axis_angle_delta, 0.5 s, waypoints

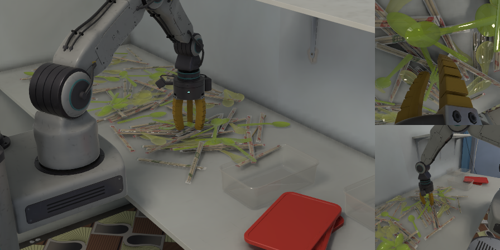R 507 195 18, -2 -1 -100, -59 -81 2, 38. Camera -391 -1172 768, 50 76 -41, 83 -56 -3

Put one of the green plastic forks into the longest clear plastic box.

position: 0.0 0.1 -0.2; rotation: 0.36 -0.93 -0.02 1.5; gripper: 2.4
